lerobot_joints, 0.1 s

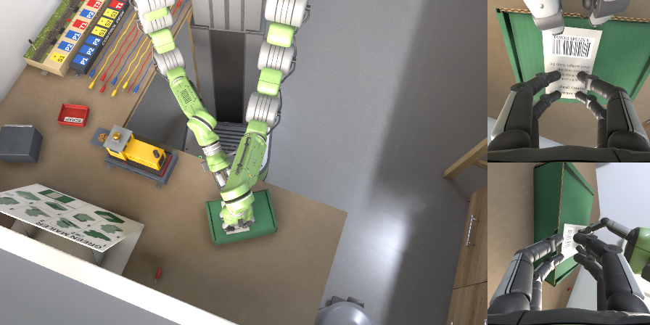R joints -31 -20 35 91 17 -58 14, 534 83 915, 70 45 -55, 47 30 83, 14, tips 18 -15 147, 18 15 147, -18 15 146, -18 -16 147. L joints -9 28 30 47 46 -130 -14, 625 116 903, 3 0 -100, -35 94 -1, 24, tips 18 20 147, 18 -20 146, -18 -20 146, -18 19 146. Torso joints 731. Base. Camera 980 151 2281, -38 -2 -92, -11 99 2
{"right_j1.pos": -31.4, "right_j2.pos": -19.6, "right_j3.pos": 34.6, "right_j4.pos": 90.8, "right_j5.pos": 16.6, "right_j6.pos": -57.8, "right_j7.pos": 14.1, "right_grip.pos": 11, "right_thumb_x.pos": 18.1, "right_thumb_y.pos": -15.2, "right_thumb_z.pos": 146.9, "right_index_x.pos": 18.4, "right_index_y.pos": 14.9, "right_index_z.pos": 146.7, "right_middle_x.pos": -18.4, "right_middle_y.pos": 15.5, "right_middle_z.pos": 146.3, "right_ring_x.pos": -18.4, "right_ring_y.pos": -15.6, "right_ring_z.pos": 146.7, "left_j1.pos": -8.7, "left_j2.pos": 27.8, "left_j3.pos": 30.3, "left_j4.pos": 46.8, "left_j5.pos": 46.3, "left_j6.pos": -129.7, "left_j7.pos": -14.0, "left_grip.pos": 19, "left_thumb_x.pos": 18.5, "left_thumb_y.pos": 19.9, "left_thumb_z.pos": 146.5, "left_index_x.pos": 18.4, "left_index_y.pos": -20.0, "left_index_z.pos": 146.5, "left_middle_x.pos": -18.4, "left_middle_y.pos": -20.2, "left_middle_z.pos": 146.4, "left_ring_x.pos": -18.4, "left_ring_y.pos": 19.3, "left_ring_z.pos": 146.2, "t1.pos": 731.5, "forward.pos": 0.0, "left.pos": 0.0, "turn_left.pos": 0.0}

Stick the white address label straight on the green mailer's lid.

{"right_j1.pos": -29.3, "right_j2.pos": -22.0, "right_j3.pos": 35.4, "right_j4.pos": 93.1, "right_j5.pos": 22.5, "right_j6.pos": -59.1, "right_j7.pos": 8.2, "right_grip.pos": 12, "right_thumb_x.pos": 18.1, "right_thumb_y.pos": -15.2, "right_thumb_z.pos": 147.0, "right_index_x.pos": 18.4, "right_index_y.pos": 15.3, "right_index_z.pos": 146.8, "right_middle_x.pos": -18.4, "right_middle_y.pos": 15.3, "right_middle_z.pos": 146.4, "right_ring_x.pos": -18.4, "right_ring_y.pos": -15.3, "right_ring_z.pos": 146.6, "left_j1.pos": -8.8, "left_j2.pos": 26.9, "left_j3.pos": 31.4, "left_j4.pos": 46.6, "left_j5.pos": 47.4, "left_j6.pos": -131.0, "left_j7.pos": -12.9, "left_grip.pos": 29, "left_thumb_x.pos": 18.5, "left_thumb_y.pos": 25.9, "left_thumb_z.pos": 147.5, "left_index_x.pos": 18.4, "left_index_y.pos": -29.0, "left_index_z.pos": 147.5, "left_middle_x.pos": -18.4, "left_middle_y.pos": -29.2, "left_middle_z.pos": 148.4, "left_ring_x.pos": -18.4, "left_ring_y.pos": 35.3, "left_ring_z.pos": 148.2, "t1.pos": 730.9, "forward.pos": 0.0, "left.pos": 0.0, "turn_left.pos": 0.0}
